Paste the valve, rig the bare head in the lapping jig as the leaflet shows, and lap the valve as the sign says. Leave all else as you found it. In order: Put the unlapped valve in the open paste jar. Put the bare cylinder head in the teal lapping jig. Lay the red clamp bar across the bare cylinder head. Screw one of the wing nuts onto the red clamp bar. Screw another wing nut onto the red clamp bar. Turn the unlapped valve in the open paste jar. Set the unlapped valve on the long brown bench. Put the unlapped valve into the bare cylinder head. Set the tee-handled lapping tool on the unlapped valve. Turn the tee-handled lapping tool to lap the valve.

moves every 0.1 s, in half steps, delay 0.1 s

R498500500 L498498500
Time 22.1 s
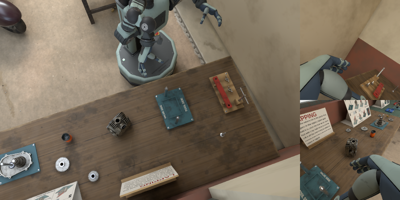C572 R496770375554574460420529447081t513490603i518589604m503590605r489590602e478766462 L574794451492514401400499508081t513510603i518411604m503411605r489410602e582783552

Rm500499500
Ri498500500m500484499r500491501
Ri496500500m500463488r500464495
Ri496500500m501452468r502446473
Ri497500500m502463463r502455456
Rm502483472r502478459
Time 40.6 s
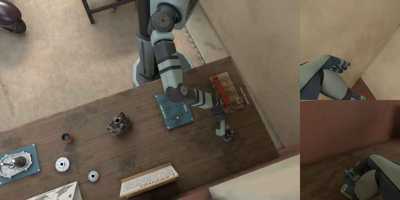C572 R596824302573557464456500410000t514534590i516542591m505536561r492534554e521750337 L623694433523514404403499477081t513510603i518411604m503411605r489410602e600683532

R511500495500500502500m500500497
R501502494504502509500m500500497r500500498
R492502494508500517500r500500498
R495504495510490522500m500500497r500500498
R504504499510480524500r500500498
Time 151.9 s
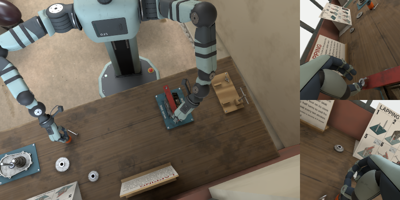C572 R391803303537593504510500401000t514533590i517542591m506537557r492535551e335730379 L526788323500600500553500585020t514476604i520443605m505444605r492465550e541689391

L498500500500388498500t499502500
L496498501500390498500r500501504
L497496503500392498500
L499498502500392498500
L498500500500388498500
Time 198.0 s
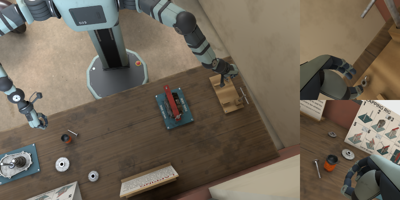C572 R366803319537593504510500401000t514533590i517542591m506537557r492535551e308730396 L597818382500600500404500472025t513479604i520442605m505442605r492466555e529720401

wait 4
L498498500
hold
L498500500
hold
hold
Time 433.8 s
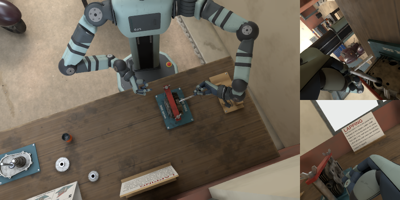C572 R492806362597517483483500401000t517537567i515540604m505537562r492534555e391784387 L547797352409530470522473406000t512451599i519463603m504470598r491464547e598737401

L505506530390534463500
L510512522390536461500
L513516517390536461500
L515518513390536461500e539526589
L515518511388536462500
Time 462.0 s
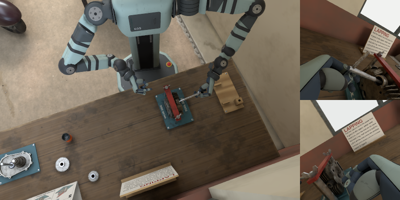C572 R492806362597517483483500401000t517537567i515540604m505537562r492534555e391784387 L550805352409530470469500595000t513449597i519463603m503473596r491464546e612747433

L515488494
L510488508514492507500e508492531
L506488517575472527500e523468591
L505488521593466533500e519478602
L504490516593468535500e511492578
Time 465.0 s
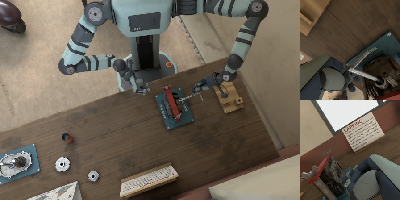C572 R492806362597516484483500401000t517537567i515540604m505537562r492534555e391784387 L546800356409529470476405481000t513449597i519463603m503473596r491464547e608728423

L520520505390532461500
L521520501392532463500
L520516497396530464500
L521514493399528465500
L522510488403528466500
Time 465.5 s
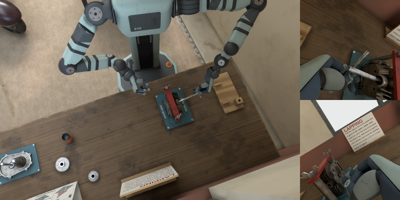C572 R492806362597517483483500401000t517537567i515540604m505537562r492534555e391784387 L548804355409529470459435564000t513449597i519463603m503473596r491464546e613741440

L521506486406526468500
L521502486406526470500
L521496486399528467500
L517490487402528469500
L514488499465506490500
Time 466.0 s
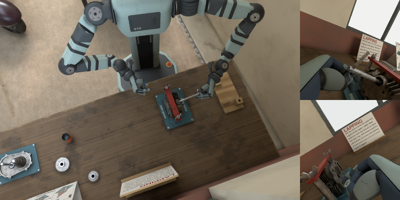C572 R492806362597517483483500401000t517537567i515540604m505537562r492534555e391784387 L550805351409530470475517595000t513449597i519463603m503473596r491464546e612747430

L509488512543482516500e515480562
L505488519586468532500
L503490520593468535500
L503490514593468535500
L504488509597468534500
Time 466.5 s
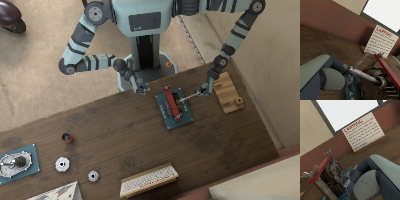C572 R492806363597517484483500401000t517537567i515540604m505537562r492534555e391784387 L549804354409529470461470587000t513449597i519463603m503473596r491463546e613745439

L504488507601466533500
L505488505607464533500
L507488502610462535500e478422419
L508486500612460536500e469434415
L510486500614460536500e462450413
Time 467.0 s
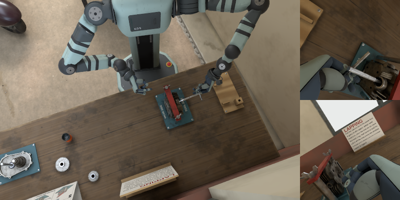C572 R492806362597517483483500401000t517537567i515540604m505537562r492534555e392784387 L547801355409529470466407513000t513449597i519463603m503473596r491463546e611732431

L511488495614462536500e460472411
L511490495614462536500e462500415
L513492493612462536500
L513494493614462536500
L513496493614462536500
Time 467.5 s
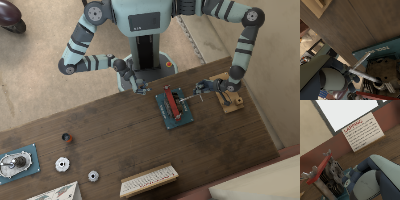C572 R492806362597517483483500401000t517537567i515540604m505537562r492534555e392784387 L547798353409529471505437422000t513449597i518463603m503473596r491463547e601727409

L512496499587470528500
L509496510509496502500
L506498523433520477500
L505504530397530466500
L509510527390534463500
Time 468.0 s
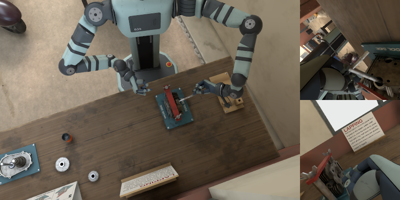C572 R492806362597517483483500401000t517537567i515540604m505537562r492534555e392784387 L546797354409529470507440420000t513449597i519463603m503473596r491464547e601728408

L514514521388534462500
L516518517388534462500
L518520514390534461500
L519520510390534461500e537554590
L519520503391534461500e532578589
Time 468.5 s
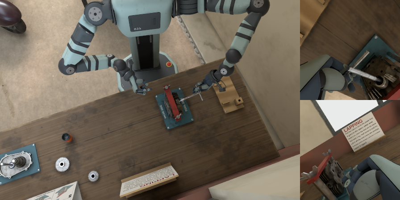C572 R492806362597517484483500401000t517537567i515540604m505537562r492534555e391784387 L547801356409528470470404499000t513449597i519463603m503473596r491464547e608727425

L520520499394532462500e526586588
L521516495396530464500e514574573
L521512493401528467500
L522508488404526468500
L523506486406524470500
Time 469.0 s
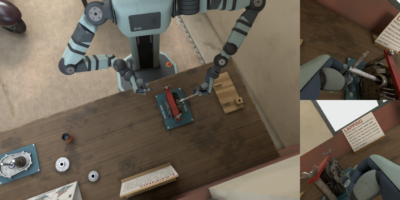C572 R492806362597517483483500401000t517537567i515540604m505537562r492534555e391784387 L549804355409529471460455580000t513449597i519463603m503473596r491464546e613744442

L521502486404526468500
L519494487397528466500
L516488490406526470500
L514490499442516483500
L513492503
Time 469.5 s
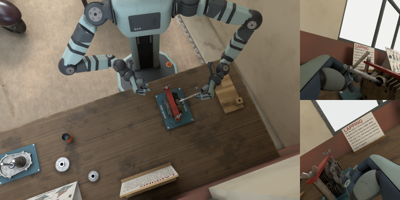C572 R492806362597517483483500401000t517537567i515540604m505537562r492534555e391784387 L550804350410530470482537591000t513449597i519463603m503473596r491464546e610750424

hold
hold
L511494510539484515500
L508494515581470529500e527452586
L505490519597466536500e525460611
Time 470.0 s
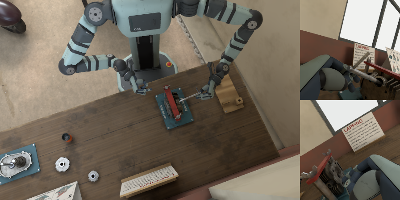C572 R492806362597517483483500401000t517537567i515540604m505537562r492534555e391784387 L550804351410530469475522594000t513449597i519463603m503473596r491463547e610750424

Re502496500 L502490518595468534500e514482598
L503490514595470534500
L504490509599468533500
L504488507601466533500
L505488505607464533500
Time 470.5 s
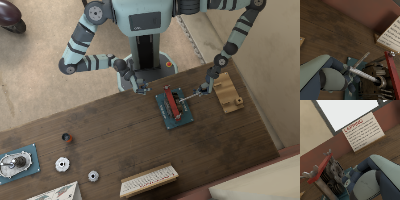C572 R492806363597517483483500401000t517537567i515540604m505537562r492534555e392784387 L548803355409529470458436565000t513449597i519463603m503473596r491463546e613743441

L507488502610462535500
L508486500612460536500
L510486498614460536500
L509488496614462536500
L511490495614462536500
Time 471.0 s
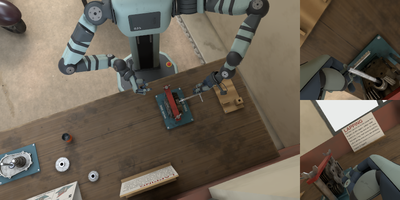C572 R492806362597517483483500401000t517537567i515540604m505537562r492534555e392784387 L547799355409529470484410460000t513449597i519463603m503473596r491463547e605725417

L513494493612462536500
L515496492614462536500
L513496493614462536500
L512496499580472525500i495515491
L507496513500498500500
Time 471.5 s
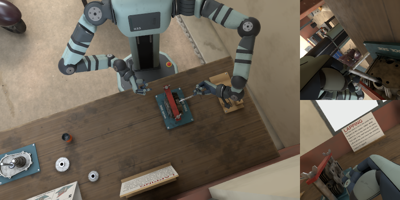C572 R492806362597517483483500401000t517537567i515540604m505537562r492534555e392784387 L547797352409529471522474406000t512449597i518463603m503473596r491463547e598733402

L504500524428520477500
L505504530394532464500
L509510527390534461500
L514516521390534461500
L516520517390534461500
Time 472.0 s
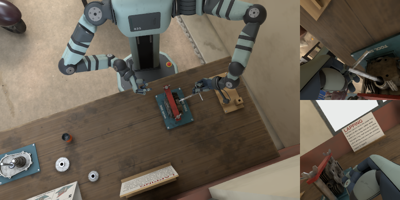C572 R492806362597516484483500401000t517537567i515540604m505537562r492534555e391784387 L546798356409529470489413451000t513448597i519463603m503473596r491464547e604724416

L517522512390534461500e538530585
L518522508390534461500e539558589
L519520503391534461500
L520518499394532462500
L519516495399528465500
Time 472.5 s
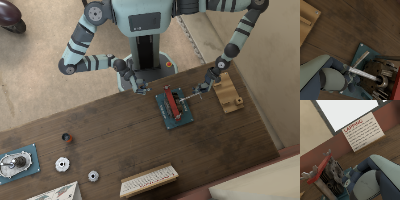C572 R492806362597517483483500401000t517537567i515540604m505537562r492534555e391784387 L547803356409529471461417540000t513448597i519463603m503473596r491464547e612734433

L520514491404526468500
L520510489406526468500
L521506486408526469500
L521500486406526468500
L519494485397528466500
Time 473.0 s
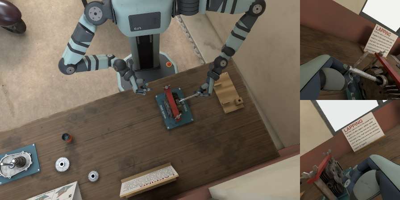C572 R492806362597517483483500401000t517537567i515540604m505537562r492534555e391784387 L549805353409530471466487593000t513449597i519463603m503473596r491463546e613744437

L515488492420522476500
L510488506494498501500
Re500500500 L507488513562476524500e519466576
L505488519591468533500
L502490518593468533500
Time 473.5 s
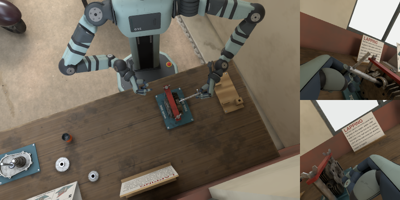C572 R492806362597517483483500401000t517537567i515540604m505537562r492534555e391784387 L549804353410530469465490593000t513449597i519463603m503473596r491463546e613745436

L503490512594468532500
L504490507599468533500
L504488507603466534500
L505488505608462535500
L507486502610460537500e470420419
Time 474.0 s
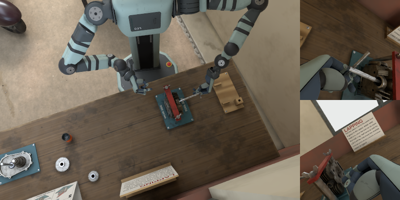C572 R492806362597517483483500401000t517537567i515540604m505537562r492534555e391784387 L548802355409529471460421546000t513449597i519463603m503473596r491463546e613737437

L508486500612462536500e465440416
L510486498614462536500e462464415
L511488495614462536500
L513492495614462536500
L513494493612462536500
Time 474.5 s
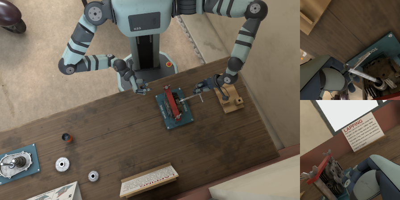C572 R492806362597517483483500401000t517537567i515540604m505537562r492534555e391784387 L547798354409529471494421439000t513449597i519463603m503473596r491463547e602725411

L513494493614462536500
L513494493614462536500
L513496501567476521500
L508498515482504494500
L504500526417524471500
